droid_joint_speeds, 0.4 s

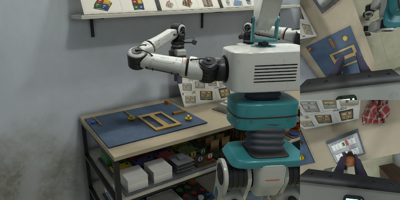R joints 105 19 -91 66 -79 99 44, 553 -114 239, 1 0 -100, 7 -100 0, 29. L joints 118 75 -90 123 -69 108 -29, 330 330 257, 0 0 -100, -99 -17 0, 46. Torso joints 393. Base. Camera -1156 515 634, 95 -2 -31, -3 -100 -4

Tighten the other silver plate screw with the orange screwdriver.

[-0.05, -0.07, 0.12, 0.14, -0.04, 0.04, -1.58, 0.85, 0.00, 0.00, 0.00, 0.00, 0.00, 0.00, 0.00, 0.64, 0.000, 0.000, 0.000, 0.000]
